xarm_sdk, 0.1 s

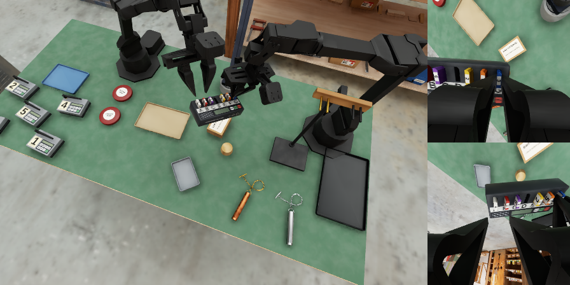R 307 9 344, 40 32 -86, -78 60 -15, 30. L 231 85 274, 16 -26 -95, -74 61 -29, 5. Camera 603 176 779, -37 -16 -92, -41 91 1
right.set_servo_cartesian([306.9, 9.1, 343.9, -170.3, 29.4, -122.7])
right.set_gripper_position(388)
left.set_servo_cartesian([230.7, 84.8, 273.5, -163.2, -5.2, -131.4])
left.set_gripper_position(63)

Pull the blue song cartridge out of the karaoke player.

right.set_servo_cartesian([314.0, 1.0, 341.8, -180.9, 27.5, -131.7])
right.set_gripper_position(461)
left.set_servo_cartesian([228.1, 90.3, 275.5, -162.7, -4.3, -136.5])
left.set_gripper_position(0)
